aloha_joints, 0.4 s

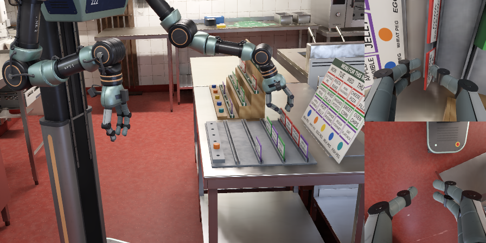R joints -24 2 133 2 -109 -89, 277 -241 169, 0 0 -100, -2 100 0, 26, tips 0 -22 146, 12 21 147, -12 21 147. L joints 30 11 50 3 -60 19, 641 377 81, 34 15 -93, -85 -38 -38, 14, tips 0 16 145, 12 -15 147, -12 -15 147. Torso joints 945. Base. Camera 896 -1141 594, -39 85 -35, 91 40 -4
[0.529, 0.192, 0.876, 0.046, -1.045, 0.338, 0.11, 0.000, 0.016, 0.145, 0.012, -0.015, 0.147, -0.012, -0.015, 0.147, -0.420, 0.036, 2.322, 0.039, -1.901, -1.562, 0.21, 0.000, -0.022, 0.146, 0.012, 0.021, 0.147, -0.012, 0.021, 0.147, 0.945, 0.000, 0.000, 0.000]

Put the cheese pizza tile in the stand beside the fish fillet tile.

[0.549, 0.183, 0.797, 0.027, -0.984, 0.342, 0.00, 0.000, 0.009, 0.145, 0.012, -0.008, 0.147, -0.012, -0.006, 0.147, -0.421, 0.035, 2.322, 0.038, -1.900, -1.562, 0.20, 0.000, -0.023, 0.146, 0.012, 0.021, 0.146, -0.012, 0.021, 0.146, 0.945, 0.000, 0.000, 0.000]
